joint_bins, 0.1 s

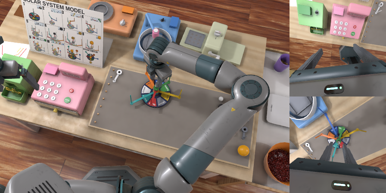R joints 111 51 -114 110 -80 78 112, 566 -295 162, 0 0 -100, -83 -56 -1, 40. L joints 107 50 -82 119 -70 102 -108, 492 247 305, 0 0 -100, 0 -100 0, 128. Torso joints 635. Base. Camera 83 -232 1177, 37 -1 -93, -4 -100 -1

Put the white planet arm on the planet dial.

127 124 132 124 130 131 87 79 128 128 128 128 128 128 128 255 128 128 128 128
